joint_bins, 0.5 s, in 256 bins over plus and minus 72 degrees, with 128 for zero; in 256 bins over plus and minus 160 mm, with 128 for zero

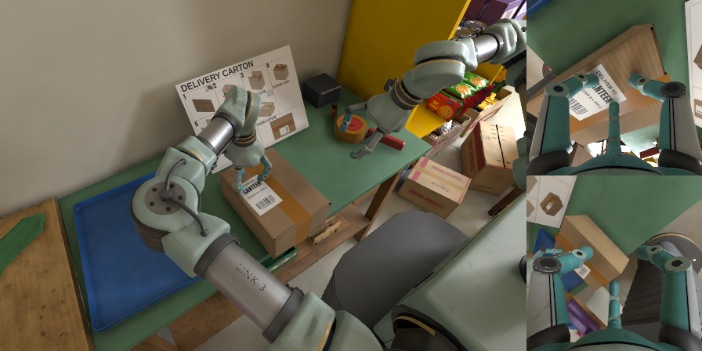R joints 116 46 -89 133 -111 94 49, 410 -136 243, 34 21 -92, -92 -15 -37, 70, tips 0 -43 146, 37 22 147, -38 22 146. L joints 101 23 -99 85 -112 104 29, 547 106 129, -1 0 -100, 100 2 -1, 50, tips 0 33 146, 28 -17 146, -28 -17 146. Torso joints 271. Base. Camera 125 335 733, 52 -35 -78, -57 -82 -2

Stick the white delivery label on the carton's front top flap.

128 128 128 129 128 128 128 125 128 128 128 128 128 128 128 128 128 130 137 132 159 126 129 150 90 128 128 128 128 128 128 128 128 128 128 128 128 128
